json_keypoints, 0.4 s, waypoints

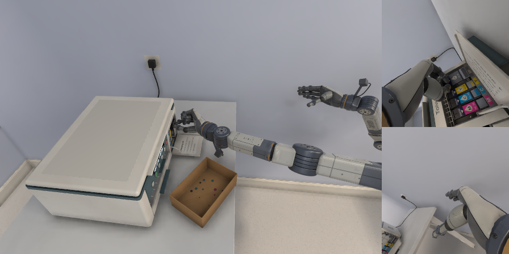R 505 -21 869, 62 77 -19, 78 -62 2, 96, tips 15 -12 123, 21 106 124, 4 106 125, -13 107 122, -28 104 102. L 729 505 859, 70 70 -14, -70 71 0, 0, tips 16 -37 121, 18 -54 121, 6 -44 64, -10 -42 57, -22 -41 52. Camera 102 839 1448, 64 -41 -65, -59 -81 -7
{"right": {"points": [431.4, -113.0, 891.1, 460.0, 15.0, 867.4, 550.6, -57.4, 869.7], "thumb": [14.9, -12.0, 123.1], "index": [21.1, 105.6, 124.2], "middle": [3.9, 106.3, 125.3], "ring": [-12.6, 106.7, 121.6], "little": [-28.2, 104.3, 102.2]}, "left": {"points": [644.3, 421.6, 875.2, 721.7, 512.4, 858.5, 735.8, 498.2, 858.5], "thumb": [15.7, -36.7, 120.6], "index": [18.1, -54.4, 121.4], "middle": [6.4, -44.3, 63.9], "ring": [-10.0, -42.4, 56.9], "little": [-21.7, -41.1, 51.8]}}

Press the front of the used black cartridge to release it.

{"right": {"points": [431.5, -113.0, 891.0, 460.1, 15.0, 867.3, 550.7, -57.3, 869.6]}, "left": {"points": [644.6, 421.3, 875.1, 718.1, 515.9, 858.4, 739.9, 493.9, 858.4], "thumb": [14.9, -27.9, 123.7], "index": [15.5, -62.3, 125.9], "middle": [6.3, -43.9, 74.7], "ring": [-9.7, -40.4, 65.6], "little": [-20.9, -39.0, 59.8]}}
